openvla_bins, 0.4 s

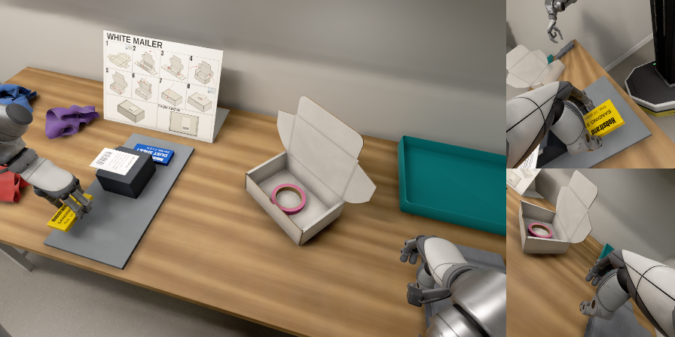R 320 210 627, -1 59 81, 21 -79 58, 40, tips 14 23 134, 25 79 135, 7 79 135, -11 43 71. L -469 104 794, -3 65 76, -97 -21 15, 48, tips 13 -17 134, 26 -81 135, 7 -82 135, -11 -44 64. Base. Camera 754, 3 -65 -76

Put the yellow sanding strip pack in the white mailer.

128 128 128 128 128 128 97 128 128 128 128 128 128 128 128 128 128 128 128 128 125 124 128 128 128 83 126 141 133 129 122 130 128 122 131 128 127 126 128 128 128
